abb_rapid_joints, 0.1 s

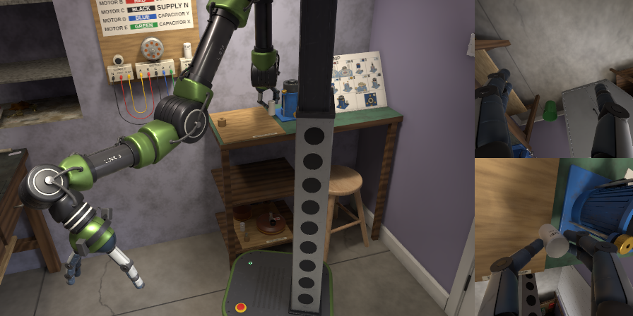R joints 86 -8 100 17 -104 56, 97 -557 107, -26 -22 -94, -72 -60 34, 31, tips 0 -24 145, 12 23 147, -12 25 146. L joints 60 33 62 -37 -112 -69, 298 724 209, 0 0 -100, -100 0 0, 126, tips 0 75 145, 12 -74 147, -12 -74 147. Torso joints 817. Base. Camera -110 1235 806, 19 -85 -49, -98 -19 -5
T_ROB_R: MoveAbsJ [86.1,-7.6,100.2,16.7,-104.1,56.2], vmax, fine, tool0;
T_ROB_R: g_MoveTo 30.5;
T_ROB_R: Set_thumb [0.0,-23.9,145.4];
T_ROB_R: Set_index [11.5,22.9,146.7];
T_ROB_R: Set_middle [-11.5,24.6,146.4];
T_ROB_L: MoveAbsJ [60.2,32.7,61.6,-37.1,-112.2,-69.1], vmax, fine, tool0;
T_ROB_L: g_MoveTo 126.1;
T_ROB_L: Set_thumb [0.0,75.2,145.4];
T_ROB_L: Set_index [11.5,-74.1,146.5];
T_ROB_L: Set_middle [-11.5,-74.1,146.5];
Set_torso [817.3];
Set_base [0.0,0.0,0.0];

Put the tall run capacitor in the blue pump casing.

T_ROB_R: MoveAbsJ [85.1,-4.8,105.2,19.1,-107.1,70.8], vmax, fine, tool0;
T_ROB_R: g_MoveTo 15.8;
T_ROB_R: Set_thumb [0.0,-14.8,142.8];
T_ROB_R: Set_index [11.5,15.9,144.9];
T_ROB_R: Set_middle [-11.5,17.5,144.6];
Set_base [-0.1,0.0,0.0];
